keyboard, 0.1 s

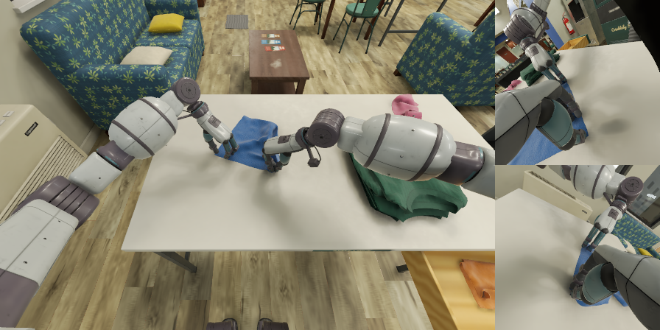R 97 599 412, -1 100 -1, -91 0 40, 0, tips 21 48 154, 31 63 155, 6 61 155. L -103 605 487, 2 100 -1, -91 2 41, 28, tips 22 -34 153, 30 -82 155, 6 -82 154. Base. Head 0 55. Camera 1426, 0 82 57, 100 0 0

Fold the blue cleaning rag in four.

L> d1 s1 x6 thumb 0 -2 0 index 0 3 0 middle 0 3 0
